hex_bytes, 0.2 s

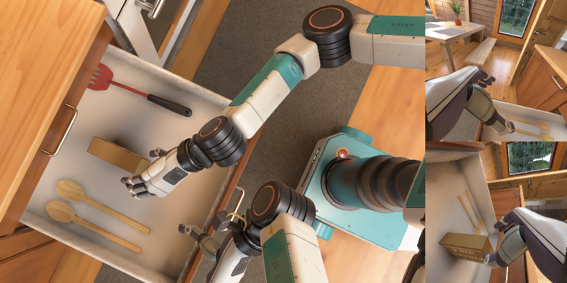R -134 882 16, -62 74 26, -47 -9 -88, 62, tips 15 9 122, 21 86 123, 4 86 123, -12 87 120, -28 87 105. L -40 729 -147, -72 69 3, -1 -6 100, 93, tips 15 10 122, 21 -103 119, 4 -105 123, -13 -106 119, -28 -101 98. Camera 1671, 1 100 9, 100 -1 0

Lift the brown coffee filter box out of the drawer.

81B84485184074D729563800800800800800800800800800800800800800800800800800800800800800000800800800800800800800800800800800800800800800
